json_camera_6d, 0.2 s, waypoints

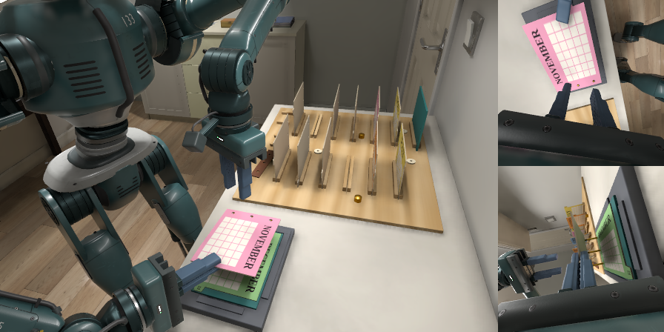R -60 160 557, 77 -33 55, 2 87 49, 2. L -21 36 605, 5 83 56, -65 -39 65, 32. Base. Camera 521, -6 -83 -56
{"right": {"position": [-0.060, 0.160, 0.557], "rotation": [0.638, 0.362, -0.679, 0.025, 0.872, 0.488], "gripper": 0.002}, "left": {"position": [-0.021, 0.036, 0.605], "rotation": [-0.757, 0.397, -0.519, -0.651, -0.395, 0.648], "gripper": 0.032}, "base": [0.000, 0.000, 0.000]}

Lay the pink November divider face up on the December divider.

{"right": {"position": [-0.060, 0.165, 0.561], "rotation": [0.638, 0.362, -0.679, 0.024, 0.872, 0.488], "gripper": 0.000}, "left": {"position": [-0.021, 0.036, 0.605], "rotation": [-0.757, 0.396, -0.519, -0.651, -0.394, 0.649], "gripper": 0.032}, "base": [0.000, 0.000, 0.000]}
